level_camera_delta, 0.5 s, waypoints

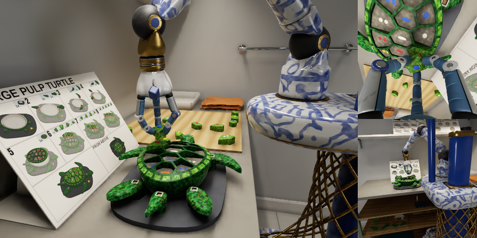R -56 203 591, 4 100 7, -91 1 42, 27, tips 0 -22 146, 16 10 146, -20 11 147. Base. Camera 1149, 0 29 96, 100 1 0

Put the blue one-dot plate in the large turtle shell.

R491518417501523501485t500506497i496499499m508493496 B500500500
